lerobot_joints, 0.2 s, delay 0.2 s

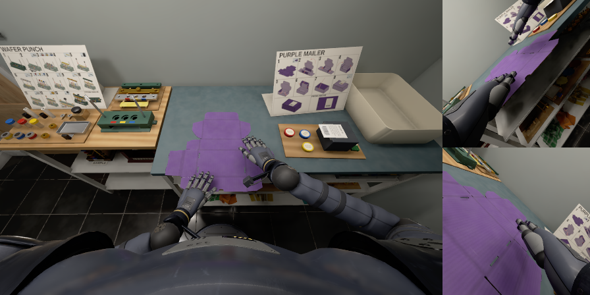R joints 12 47 -53 131 -3 -63 56, 421 -131 910, 23 6 -97, 94 26 24, 30, tips 55 104 74, 26 144 97, 4 153 102, -18 146 97, -39 121 88. L joints -17 40 -56 135 -36 -57 56, 274 77 864, 25 -9 -96, -90 34 -26, 29, tips 56 -104 74, 27 -144 97, 4 -153 102, -18 -144 98, -40 -122 85. Torso joints 788. Base. Head 0 57. Camera 120 0 1486, 54 0 -84, 0 -100 0
{"right_j1.pos": 12.2, "right_j2.pos": 46.7, "right_j3.pos": -52.7, "right_j4.pos": 130.6, "right_j5.pos": -3.1, "right_j6.pos": -63.5, "right_j7.pos": 55.7, "right_grip.pos": 31, "right_thumb_x.pos": 55.4, "right_thumb_y.pos": 103.8, "right_thumb_z.pos": 74.5, "right_index_x.pos": 26.4, "right_index_y.pos": 143.6, "right_index_z.pos": 96.7, "right_middle_x.pos": 4.4, "right_middle_y.pos": 153.2, "right_middle_z.pos": 102.1, "right_ring_x.pos": -17.8, "right_ring_y.pos": 145.7, "right_ring_z.pos": 96.9, "right_little_x.pos": -39.1, "right_little_y.pos": 120.7, "right_little_z.pos": 88.1, "left_j1.pos": -17.0, "left_j2.pos": 40.4, "left_j3.pos": -56.4, "left_j4.pos": 134.8, "left_j5.pos": -35.6, "left_j6.pos": -56.8, "left_j7.pos": 56.5, "left_grip.pos": 31, "left_thumb_x.pos": 55.5, "left_thumb_y.pos": -104.0, "left_thumb_z.pos": 74.5, "left_index_x.pos": 27.2, "left_index_y.pos": -143.6, "left_index_z.pos": 97.0, "left_middle_x.pos": 4.2, "left_middle_y.pos": -153.1, "left_middle_z.pos": 101.9, "left_ring_x.pos": -17.5, "left_ring_y.pos": -144.5, "left_ring_z.pos": 97.7, "left_little_x.pos": -39.7, "left_little_y.pos": -122.4, "left_little_z.pos": 85.2, "t1.pos": 788.3, "forward.pos": 0.0, "left.pos": 0.0, "turn_left.pos": 0.0, "pan.pos": -0.1, "tilt.pos": 57.1}

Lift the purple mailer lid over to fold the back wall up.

{"right_j1.pos": 26.0, "right_j2.pos": 37.3, "right_j3.pos": -51.0, "right_j4.pos": 120.6, "right_j5.pos": 8.8, "right_j6.pos": -69.1, "right_j7.pos": 48.5, "right_grip.pos": 30, "right_thumb_x.pos": 55.4, "right_thumb_y.pos": 103.8, "right_thumb_z.pos": 74.5, "right_index_x.pos": 26.3, "right_index_y.pos": 143.5, "right_index_z.pos": 96.8, "right_middle_x.pos": 4.2, "right_middle_y.pos": 152.6, "right_middle_z.pos": 102.5, "right_ring_x.pos": -17.8, "right_ring_y.pos": 147.1, "right_ring_z.pos": 95.7, "right_little_x.pos": -39.5, "right_little_y.pos": 122.9, "right_little_z.pos": 84.9, "left_j1.pos": -21.3, "left_j2.pos": 29.6, "left_j3.pos": -62.4, "left_j4.pos": 130.9, "left_j5.pos": -47.0, "left_j6.pos": -60.8, "left_j7.pos": 55.1, "left_grip.pos": 31, "left_thumb_x.pos": 55.7, "left_thumb_y.pos": -104.2, "left_thumb_z.pos": 74.6, "left_index_x.pos": 27.1, "left_index_y.pos": -143.6, "left_index_z.pos": 97.1, "left_middle_x.pos": 4.2, "left_middle_y.pos": -152.9, "left_middle_z.pos": 102.0, "left_ring_x.pos": -17.6, "left_ring_y.pos": -143.9, "left_ring_z.pos": 98.2, "left_little_x.pos": -39.7, "left_little_y.pos": -122.4, "left_little_z.pos": 85.8, "t1.pos": 788.5, "forward.pos": -0.2, "left.pos": 0.0, "turn_left.pos": 0.0, "pan.pos": -0.1, "tilt.pos": 57.0}
